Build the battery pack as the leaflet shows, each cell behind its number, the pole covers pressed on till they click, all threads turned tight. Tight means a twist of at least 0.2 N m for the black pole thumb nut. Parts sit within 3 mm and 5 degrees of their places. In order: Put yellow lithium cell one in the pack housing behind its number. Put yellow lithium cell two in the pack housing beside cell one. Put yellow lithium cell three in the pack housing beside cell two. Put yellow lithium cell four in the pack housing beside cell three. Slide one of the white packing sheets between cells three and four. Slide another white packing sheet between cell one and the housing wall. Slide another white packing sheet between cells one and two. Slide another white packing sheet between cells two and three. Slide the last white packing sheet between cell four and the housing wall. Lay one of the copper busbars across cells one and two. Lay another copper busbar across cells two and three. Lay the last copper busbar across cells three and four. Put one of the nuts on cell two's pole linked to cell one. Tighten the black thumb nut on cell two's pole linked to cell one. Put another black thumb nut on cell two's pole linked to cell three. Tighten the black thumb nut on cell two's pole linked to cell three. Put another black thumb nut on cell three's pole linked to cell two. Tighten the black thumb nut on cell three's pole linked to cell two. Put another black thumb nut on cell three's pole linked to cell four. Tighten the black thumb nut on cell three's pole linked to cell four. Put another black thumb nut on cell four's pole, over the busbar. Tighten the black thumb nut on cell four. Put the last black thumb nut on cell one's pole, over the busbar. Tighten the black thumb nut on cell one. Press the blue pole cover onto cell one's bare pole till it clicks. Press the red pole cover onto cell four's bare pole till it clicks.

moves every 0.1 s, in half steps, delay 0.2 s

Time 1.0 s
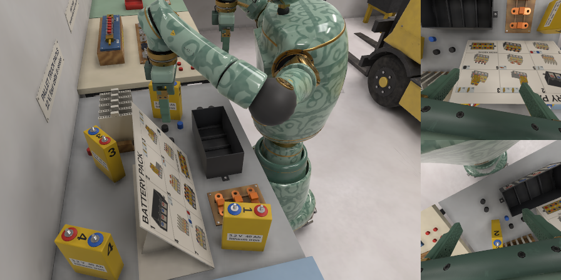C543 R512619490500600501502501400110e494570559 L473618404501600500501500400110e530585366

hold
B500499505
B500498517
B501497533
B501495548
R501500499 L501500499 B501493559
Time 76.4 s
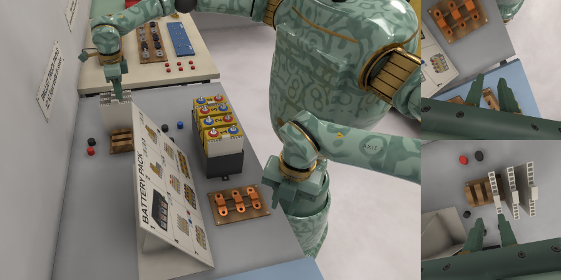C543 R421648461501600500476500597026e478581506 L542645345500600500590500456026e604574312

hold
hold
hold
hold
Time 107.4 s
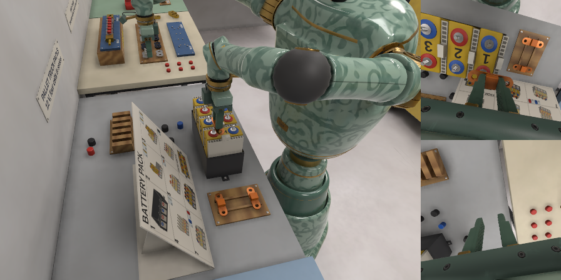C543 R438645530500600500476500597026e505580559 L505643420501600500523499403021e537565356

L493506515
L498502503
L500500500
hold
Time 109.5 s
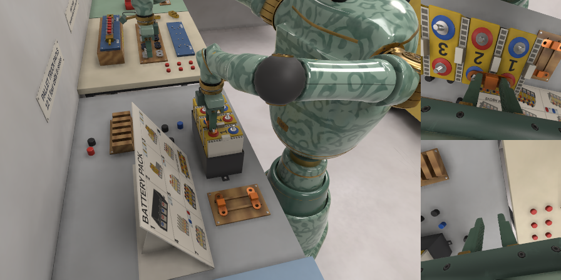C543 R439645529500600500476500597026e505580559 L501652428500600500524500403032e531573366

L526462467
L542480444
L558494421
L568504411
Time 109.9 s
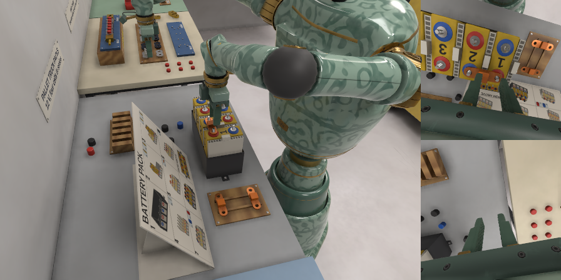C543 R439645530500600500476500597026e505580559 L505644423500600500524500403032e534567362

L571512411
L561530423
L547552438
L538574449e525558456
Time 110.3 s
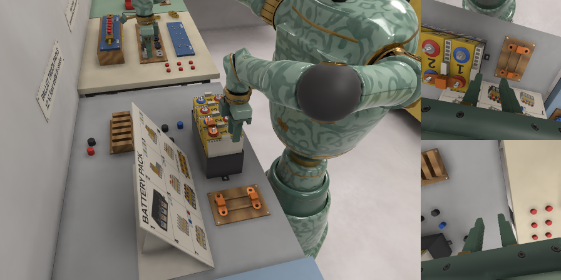C543 R439645529500600500476500597026e505580559 L519646405500600501524501403032e545565344

L536590452
L536600452
L536602452
L533588458499502502500
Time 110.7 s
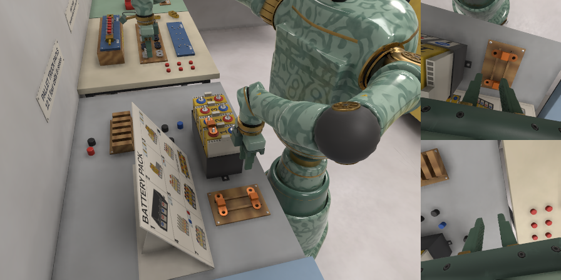C543 R438645530500600500476500597026e505580559 L527663394500600501524500403032e552576333

L525564469
L515538481
L506516492
hold
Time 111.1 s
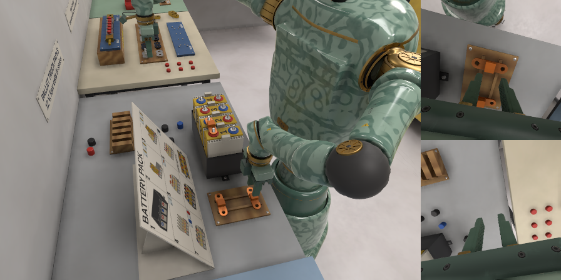C543 R439645529500600500476500597026e505580559 L534680385500600500523500403032e558590327

hold
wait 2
L505518509
L508538519
L506546515
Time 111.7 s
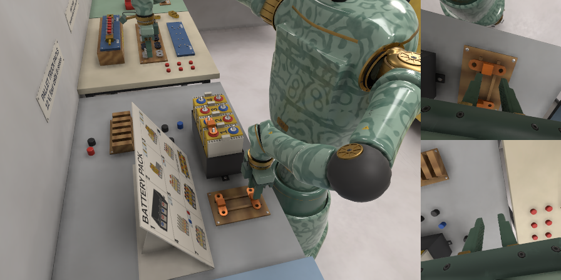C543 R439645529500600500476500597026e505580559 L534682385500600500523500403032e559591326

L503540505500502500500
L503524500
hold
hold
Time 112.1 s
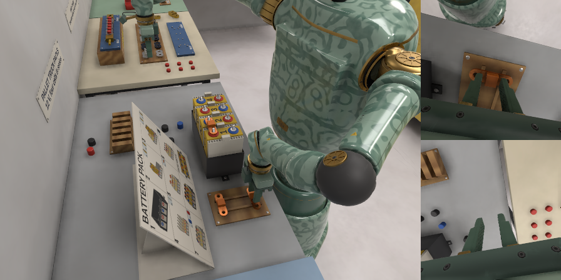C543 R438645530500600500476500597026e505580559 L535690388500600500523500403032e557598329

hold
L500498500500500500468
hold
hold
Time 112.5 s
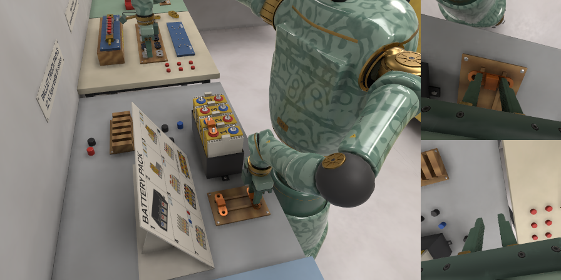C543 R439645530500600500476500597026e505580559 L535691388500600500522500403029e557599329

L500500500
L499482502
L498450506
L495416516
L489388527
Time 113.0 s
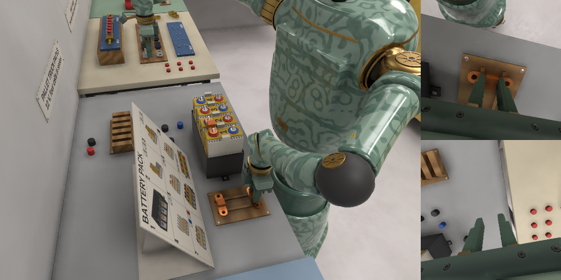C543 R439645530500600500476500597026e505580559 L535691388500600500522500402021e557598329

L486376537
L484372543
L480378548
L477392555
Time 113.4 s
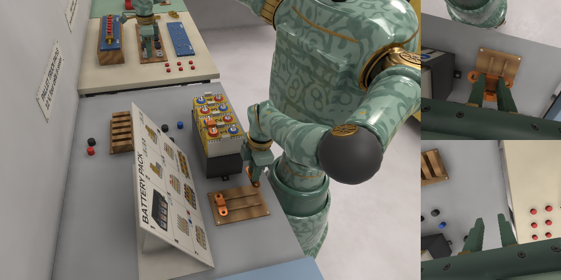C543 R439645529500600500476500597026e505580559 L533668393500600500522500403021e554582330

L470420570501498498500
L461456589
L452484605
L448496617e437504606
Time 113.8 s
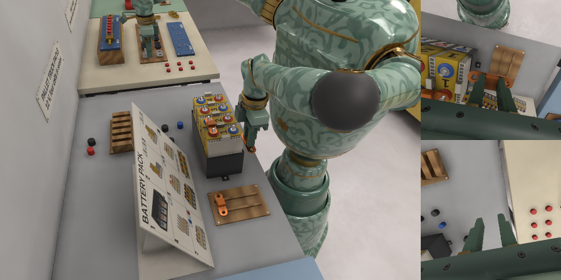C543 R439645529499600500476500597026e505580559 L527645405500600500523500403021e548564341

L455498625e443512613
L465498625e456510613
L477502604e471510594
L488510570e482516565
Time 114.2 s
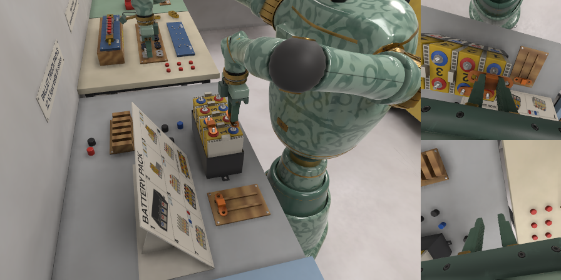C543 R438645530500600500476500597026e505580559 L517643429501600500523499403021e535563364

L496510535
L500504513
hold
hold
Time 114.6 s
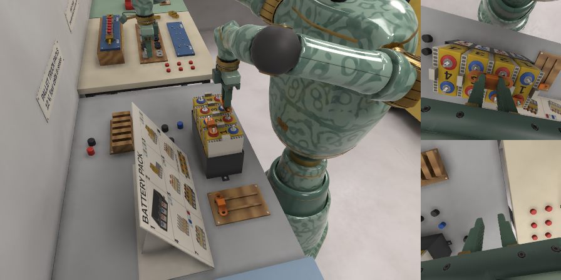C543 R438645530500600500476500597026e505580559 L513645446501600500523500403021e530566379

hold
L501512498500502500500
L503522500498504499500
L502524501
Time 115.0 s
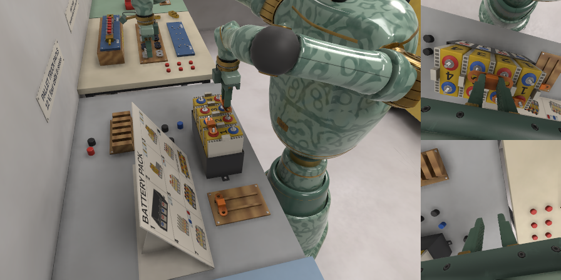C543 R438645530500600500476500597026e505580559 L513645446501600500523500403021e530566379

L500522500
L501522498
L501520498
L500512500
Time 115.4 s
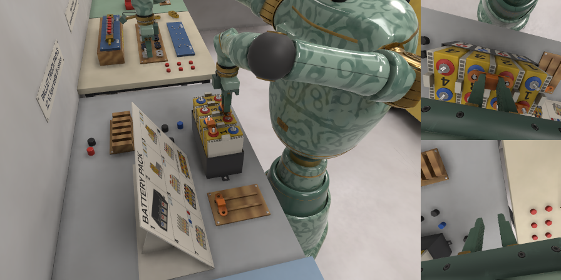C543 R438645530500600500476500597026e505580559 L514650446501600500521499402021e529569380

hold
hold
hold
L500504500500500500511
hold
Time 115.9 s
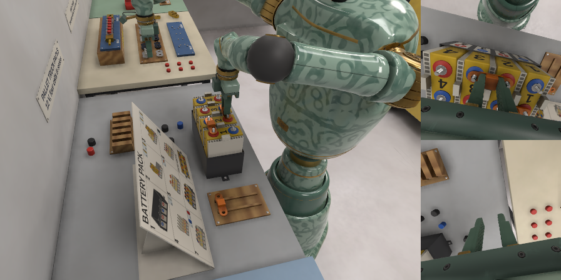C543 R439645530499600500476500597026e505580559 L514652446501600500521500402021e529571381

hold
hold
L501488498
L501466496
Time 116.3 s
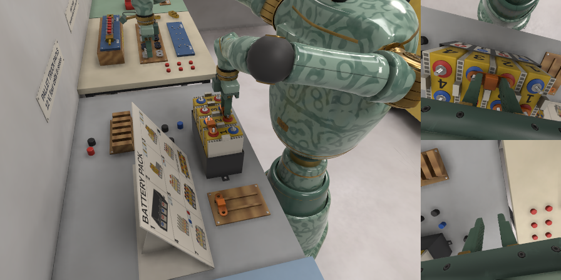C543 R439645529500600500476500597026e505580559 L514652446501600500521500402032e529571380

L499454482
L499464456
L496480428
L494490401
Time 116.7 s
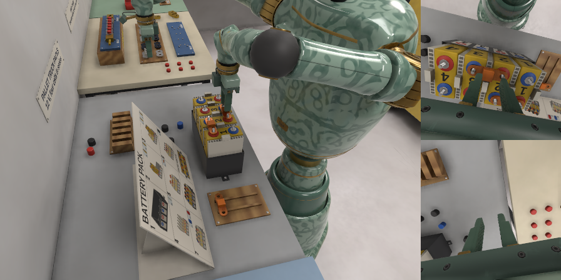C543 R439645530500600500476500597026e505580559 L513646443501600500521500402032e530567378

L492496384500498500500
L492500379e541512397
L493504380500498500500
L493510383
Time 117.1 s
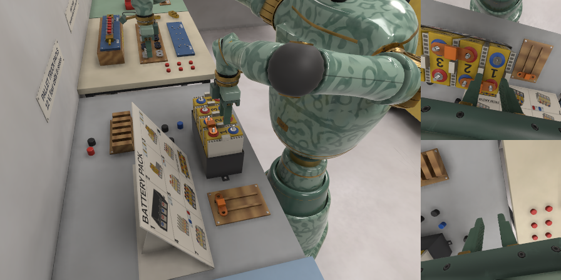C543 R438645530500600500476500597026e505580559 L512644421500600500522500402032e536565360

L493526400498498499500
L494548424
L494570439
L496590443
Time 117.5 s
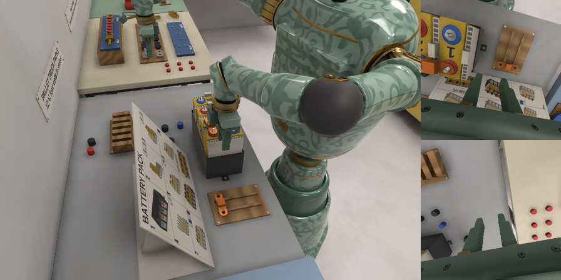C543 R439645529500600500476500597026e505580559 L510648398501600501523501403032e546569341

L495600442499498502500
L495604442
L497592449
L499568463
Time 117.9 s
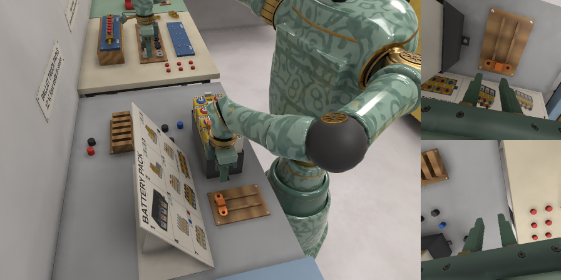C543 R439645529500600500476500597026e505580559 L509668386501600500524500403032e550583334

L499540479
L499516492
hold
hold
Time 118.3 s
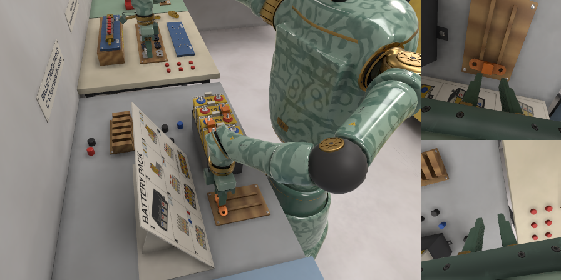C543 R439645529500600500476500597026e505580559 L508681379500600500524500403032e553593331

hold
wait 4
L504518511500502500500
L509538520
L509546515500502500500
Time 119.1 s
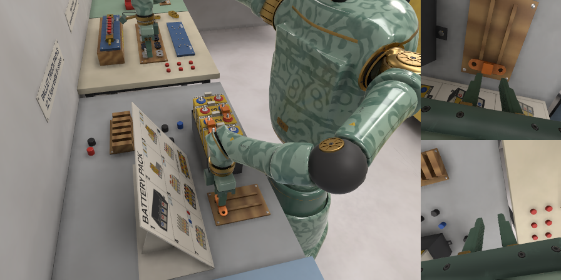C543 R439645529500600500476500597026e505580559 L508682379500600500524500403032e553593331

L503542505
L502524501
L500506500
hold
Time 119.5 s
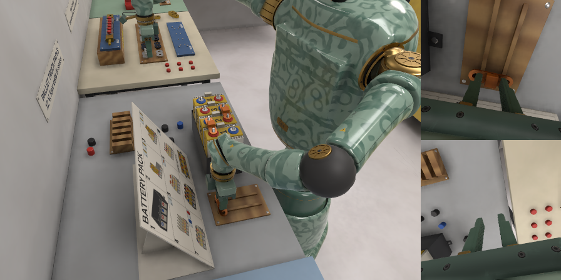C543 R438645529500600500476500597026e505580559 L510691382500600500523500403032e551599334

hold
L502500501500500500468
hold
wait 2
L500484500
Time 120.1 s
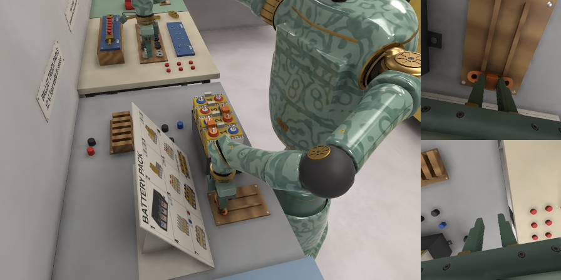C543 R439645529500600500476500597026e505580559 L510691382500600500523500403021e551600334

L500454503
L499422512
L497396526
L496384535
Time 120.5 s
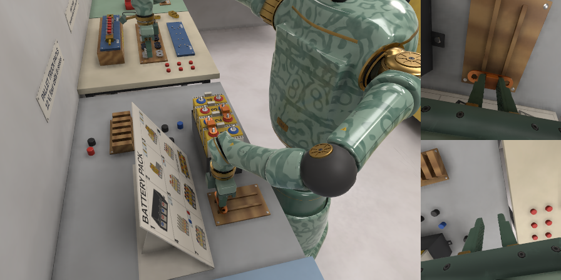C543 R438645529500600500476500597026e505580559 L510687382500600500523500403021e551597333

L495380539
L495382539
L495386539
L493408548
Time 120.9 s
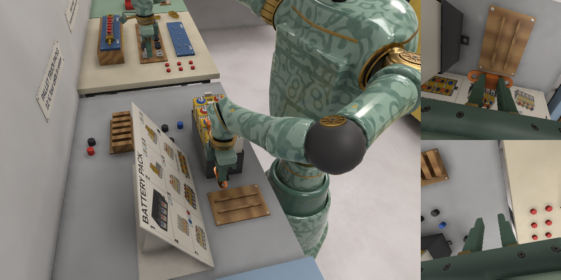C543 R438645530500600500476500597026e505580559 L508663388500600500523500403021e549582334

L489442563
L484470582
L478488602
L477496617
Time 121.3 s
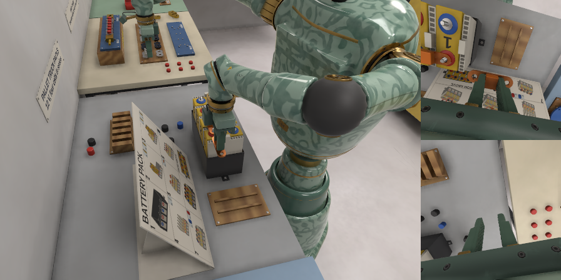C543 R439645529499600500476500597026e505580559 L506644399500600500523500403021e546568342

L476496624
L476496624
L476498624
L477498619
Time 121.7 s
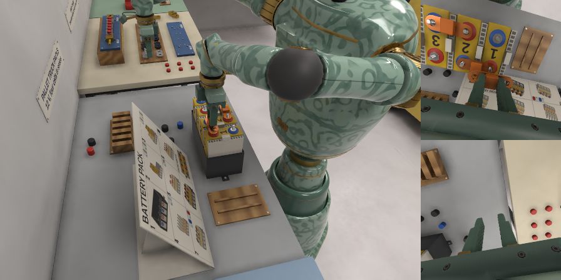C543 R438645530500600500476500597026e505580559 L501642423501600499523499403021e534566362

L476498614502498504500
L482504590
L489514555502500501500
L495514526
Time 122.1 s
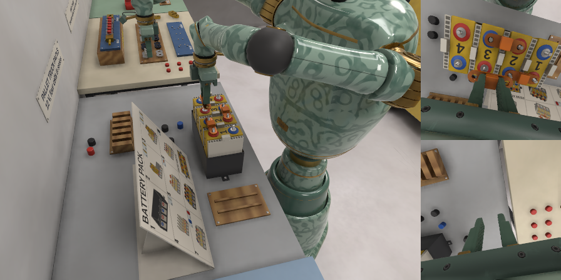C543 R438645530499600500476500597026e505580559 L496642449501600499523499403021e529569387

L497506508
hold
hold
hold
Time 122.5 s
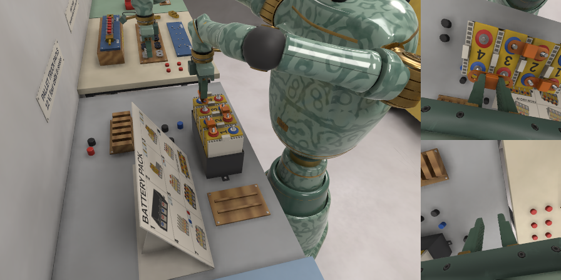C543 R438645529500600500476500597026e505580559 L494644457500600500523500403021e528572395

hold
hold
L501500498
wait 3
L503510500
L503522500500498497500
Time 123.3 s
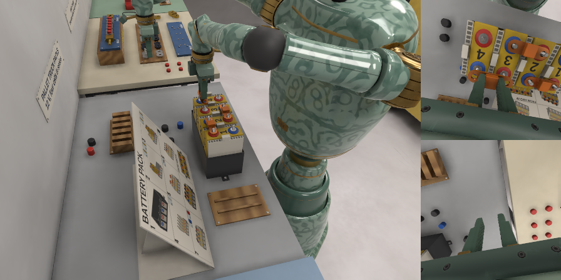C543 R438645530500600500476500597026e505580559 L494645457500600500523500403021e528572395

L503524500
L500522500500500500500
L500520500
L500518500
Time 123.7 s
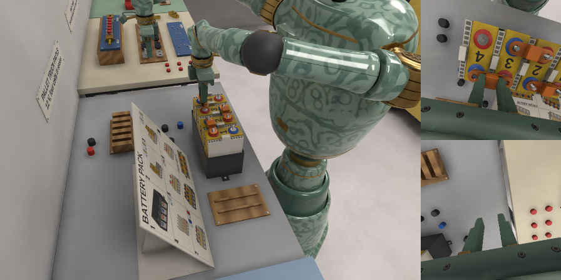C543 R438645530500600500476500597026e505580559 L495649457502600500524500403021e528575395

L502510501
hold
L503500500
L501500498
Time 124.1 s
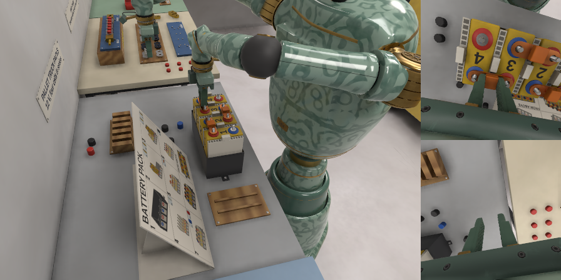C543 R438645530500600500476500597026e505580559 L495652457501600500524500403021e528577396

R503500500500500500510 L501500498500500500511
hold
R500498500
hold
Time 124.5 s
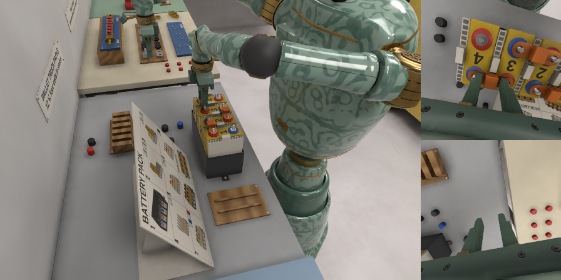C543 R439645530500600500476500597036e505580559 L495652457501600500524500403031e528577396

R502500494500498500500 L501496498
R511512470500478500500 L502474497
R520528439500454500500 L507452488
R529540411502432501500 L518458458
R536550390502418501500 L530476430
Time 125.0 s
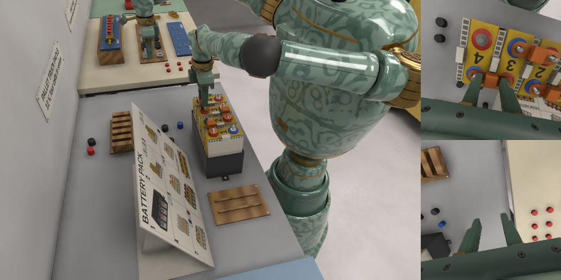C543 R439646527500600499470500595036e504580558 L495650457501600500524500403032e528575395

R539554380500410500500 L541490403
R540554379500408500500 L549496383
R539554380500410500500e448500433 L554500374
R539554380500410500500 L555500373e545492375
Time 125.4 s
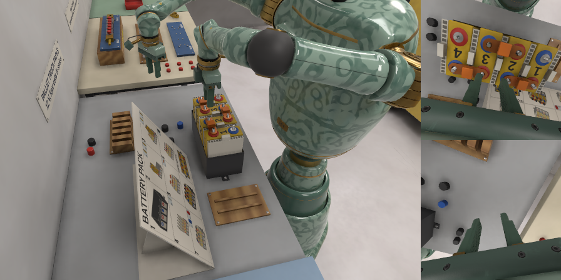C543 R447657505500600500422500562036e498581552 L501644443500600500524500403032e530568379

R539556380500408500500 L555502373
R539556380500408500500 L554502374
R539554380499410502500 L554500374
R537552386499414502500 L556502374
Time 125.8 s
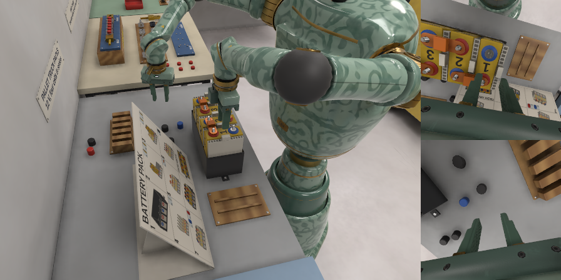C543 R455669479501600501400501499036e487582536 L512644416500600501524501403032e539565352

R530542407499428502500 L556502374
R522530431499448502500 L554502374
R510516465500472500500e494504462 L554504374500500500500
R503504490e498498486 L555504375
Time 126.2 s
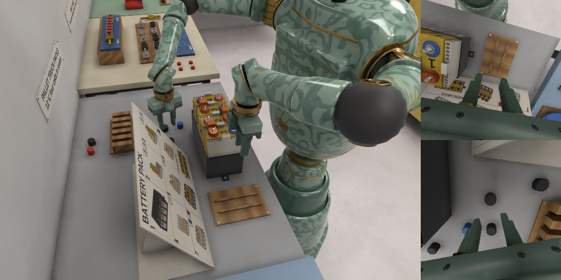C543 R463681456500600501420500440036e479587515 L523644388500600501524501403032e559566329

Re500498500 L555502375
L551502380
L543502401
L531502428
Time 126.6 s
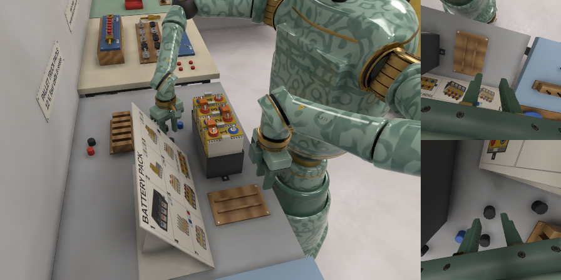C543 R465683451500600501428501431036e478588510 L535645361499600501524501403032e588572314

L517502462
hold
L501500498
hold
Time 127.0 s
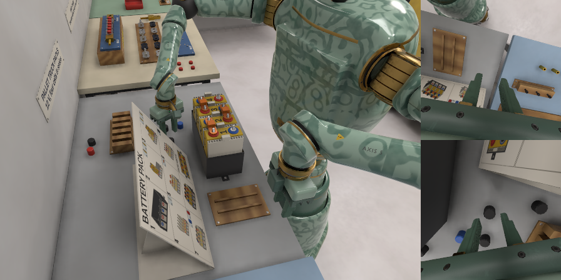C543 R465683451500600500428501431036e478588510 L541645346500600501524501403032e605577312

R502502501
R502520504
R502540507
R503546505
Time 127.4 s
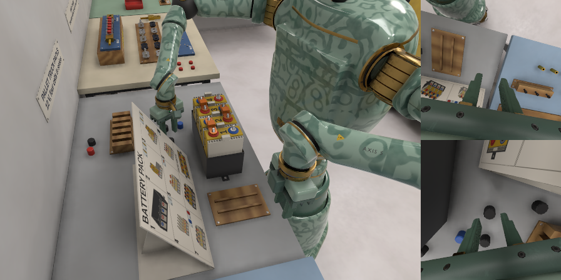C543 R465683451500600500428500431036e478588510 L542645345500600500524500403032e605577312

R503540502
R502522501
R500506500
hold
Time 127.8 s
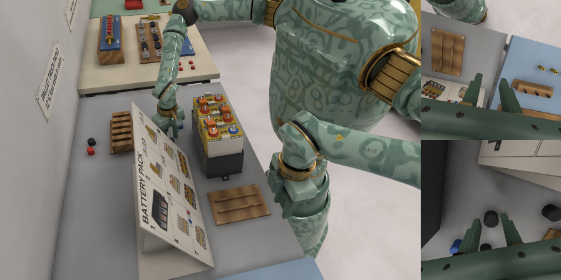C543 R465692452500600501428501431036e478594509 L541645345500600500524500403032e605577312

hold
R502498501500500500464
hold
hold
R500500500
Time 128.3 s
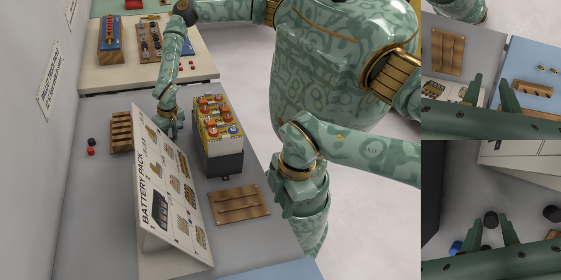C543 R465693452500600500428501431026e478594509 L541645345500600500524500403032e605577312

R500496500
R504472498500496500500
R507442498500490500500
R515412494500476500500
R527392488500460500500
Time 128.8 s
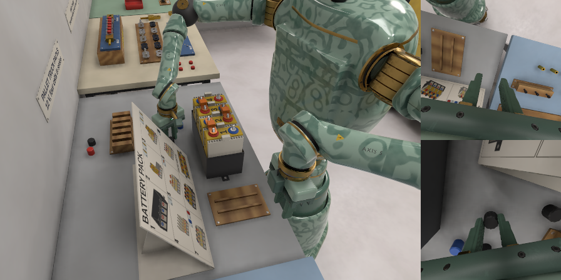C543 R465690452500600500429500430026e478593509 L541645345500600500524500403032e604577312

R535386484500446500500
R540386481501436498500
R545386479501426498500
R551392477503418500500
